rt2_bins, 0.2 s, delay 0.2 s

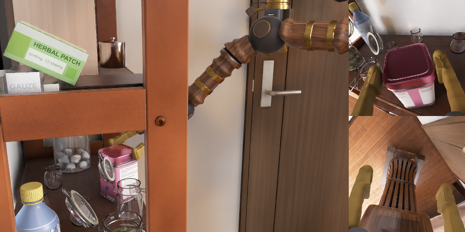R 428 45 333, 0 0 -100, 0 -100 0, 100. L 587 534 118, 11 94 -31, 99 -12 0, 80. Camera -39 1127 429, 60 -76 -26, -78 -62 0

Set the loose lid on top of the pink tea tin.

0 128 128 128 128 128 128 0 128 128 128 128 128 128 0
